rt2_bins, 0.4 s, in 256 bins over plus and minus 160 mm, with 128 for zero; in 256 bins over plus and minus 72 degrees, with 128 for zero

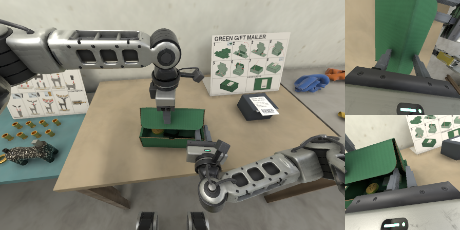R 384 -103 110, 99 -5 -14, -6 -100 -3, 18. L 410 16 166, 7 0 -100, -100 3 -7, 58. Base. Head 0 49. Camera 118 0 486, 66 0 -75, 0 -100 0

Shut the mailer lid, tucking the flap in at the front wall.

0 111 103 131 128 128 128 213 126 129 116 127 98 127 152 128 128 128 128 128
